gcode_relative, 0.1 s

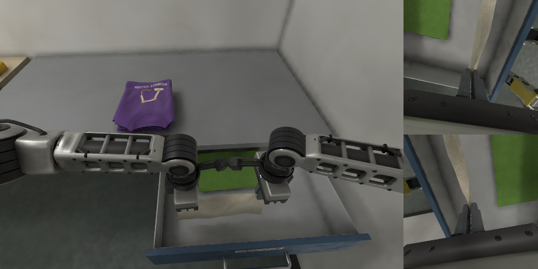R 343 -157 837, 2 0 -100, 100 9 2, 4. L 327 33 838, 3 -3 -100, -100 -8 -2, 4. Base. Head 0 49. Camera 118 0 1333, 66 0 -75, 0 -100 0

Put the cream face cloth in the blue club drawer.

T1 G91 G1 X-7.7 Y1.5 Z-3.8 A0.0 B0.2 C0.0 S0.0
T2 G91 G1 X-7.7 Y1.3 Z-4.4 A0.0 B0.5 C0.0 S0.0
